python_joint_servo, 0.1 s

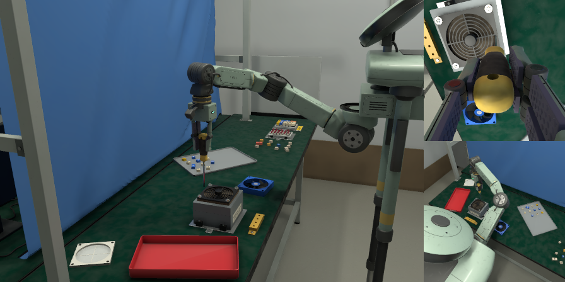R joints 12 116 -84 74 -66 102 -11, 721 273 277, 0 0 -100, 97 -23 0, 30. Torso joints 605. Base. Camera 257 1463 712, 32 -89 -31, -94 -33 -2
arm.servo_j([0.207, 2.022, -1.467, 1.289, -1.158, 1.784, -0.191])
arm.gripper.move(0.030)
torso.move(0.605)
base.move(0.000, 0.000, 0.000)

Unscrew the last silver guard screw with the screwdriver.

arm.servo_j([0.235, 2.038, -1.481, 1.309, -1.134, 1.768, 0.290])
arm.gripper.move(0.021)
